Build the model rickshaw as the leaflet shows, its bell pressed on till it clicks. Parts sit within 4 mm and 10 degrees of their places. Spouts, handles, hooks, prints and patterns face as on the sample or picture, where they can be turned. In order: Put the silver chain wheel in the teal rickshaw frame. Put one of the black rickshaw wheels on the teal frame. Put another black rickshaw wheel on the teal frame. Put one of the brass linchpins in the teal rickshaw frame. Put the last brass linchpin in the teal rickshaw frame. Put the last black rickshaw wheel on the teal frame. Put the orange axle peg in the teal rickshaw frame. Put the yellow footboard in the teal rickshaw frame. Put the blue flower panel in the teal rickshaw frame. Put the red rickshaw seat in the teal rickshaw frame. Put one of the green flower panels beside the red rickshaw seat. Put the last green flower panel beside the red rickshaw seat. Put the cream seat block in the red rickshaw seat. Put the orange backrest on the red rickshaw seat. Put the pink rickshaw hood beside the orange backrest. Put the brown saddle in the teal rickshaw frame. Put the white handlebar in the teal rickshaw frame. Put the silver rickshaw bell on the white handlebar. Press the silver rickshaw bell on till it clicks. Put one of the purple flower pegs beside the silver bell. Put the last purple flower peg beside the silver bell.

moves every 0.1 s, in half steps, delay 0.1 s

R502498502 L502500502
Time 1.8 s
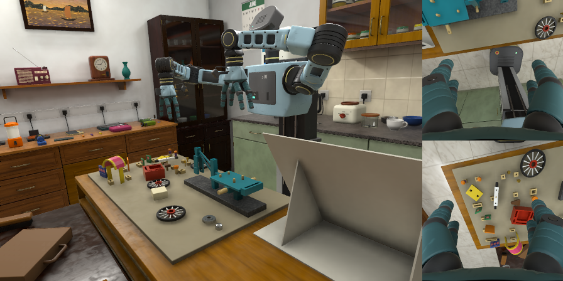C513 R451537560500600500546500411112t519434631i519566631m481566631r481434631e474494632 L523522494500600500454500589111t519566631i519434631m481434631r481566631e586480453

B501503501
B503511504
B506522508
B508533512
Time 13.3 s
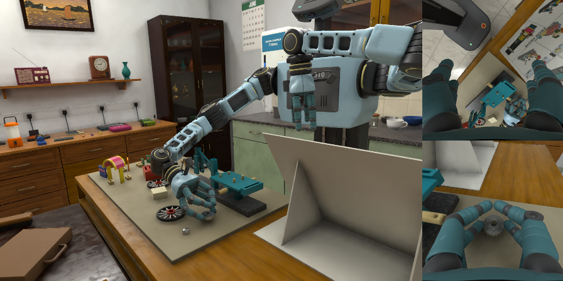C513 R495583418565545439433497426001t519492630i519509629m481526631r481478631e503535510 L566532441507600498480499402111t519566631i519434631m481434631r481566631e608491383

R506384511474494534500i500493497
R509380515473494538500e457444574
R512380520473494538500t500498501i500503501m500495499r500504499e464438574
R518392539473492540500e467434582
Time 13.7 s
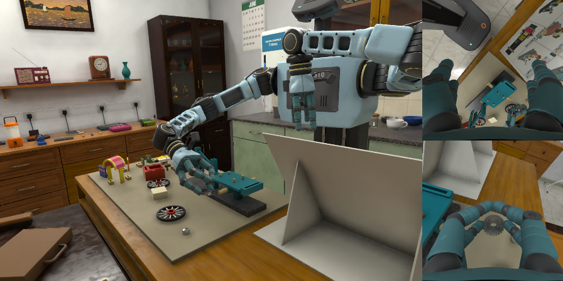C513 R496565420558549434437475426000t519494629i519507628m481525631r481478631e495529524 L566532442507600498480499402111t519566631i519434631m481434631r481566631e608491383

R527408562475492540500t500498501r500505499e479446600
R533430583476492542500t500502499i500497499m500490497r500510497
R538454601476492542500t500505498i500492497m500485496r500514496
R542476610478490543500
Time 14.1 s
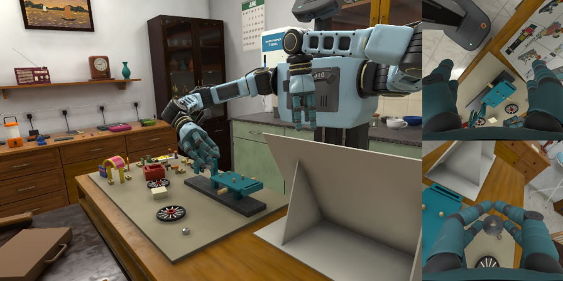C513 R499551429548552429449451429000t519493629i519508629m481525631r481478631e491519540 L566532442507600498480499402111t519566631i519434631m481434631r481566631e608491383

R543490614480490543500t500503498i500494497m500486496
R545496615482488542500t500497501i500503501m500495499r500505499
R545500615482488544500
R545500615482488544500t500498501
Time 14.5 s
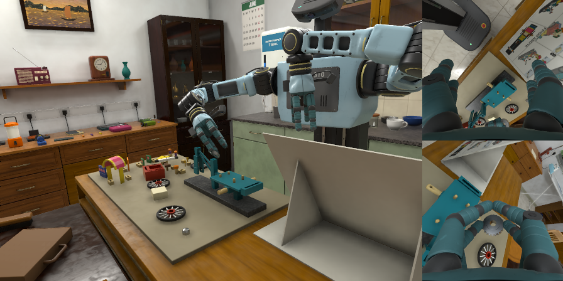C513 R505549447539554425466433434000t519493629i519508629m481524631r481477631e494515562 L566532442507600498480499402111t519566631i519434631m481434631r481566631e608491383

R543502614485488546500t500502499i500497499m500490498r500510497 L502498502500500500500
R533514608487488545500t500505497i500493497m500486496r500515495
R515536597489490545500i500493497
R502566581489490545500 L504500499
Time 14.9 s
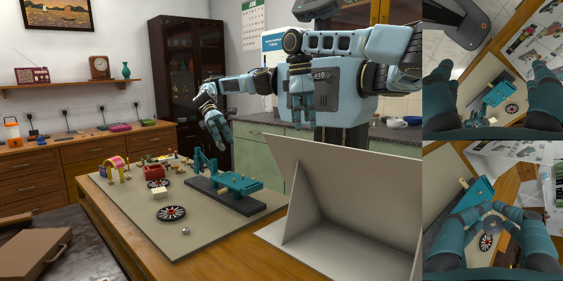C513 R511550465529555422488421440000t519494629i519507628m481524631r481478631e505509581 L566532442507600498480500402111t519566631i519434631m481434631r481566631e608491383

R496594564491490547500t500498501i500503501m500495499r500505499
R501612547491488547500
R512618532493488548500m500495499 L502500500
R521610522495490546500t500502499i500497499m500490497r500510497
